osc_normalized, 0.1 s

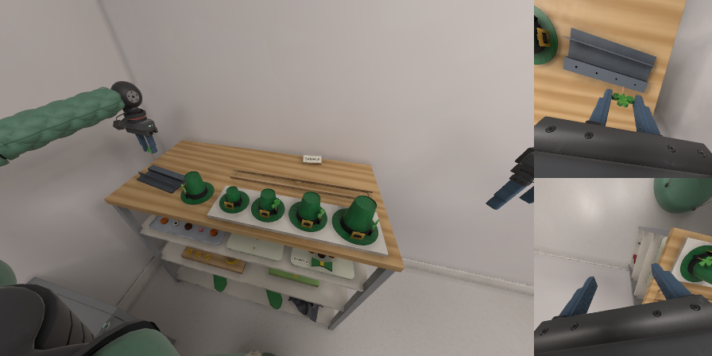R 551 -452 217, 0 0 -100, -42 91 0, 89. L 652 658 132, -6 -1 -100, 10 100 -2, 35. Base. Head 14 39. Camera 141 22 515, 75 19 -64, 25 -97 0

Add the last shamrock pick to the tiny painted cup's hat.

[-0.002, -0.003, 0.000, 0.000, 0.000, 0.000, -0.62, -0.038, -0.137, 0.043, 0.006, -0.006, 0.085, 0.43, 0.000, 0.000, 0.000, 0.000, 0.000]
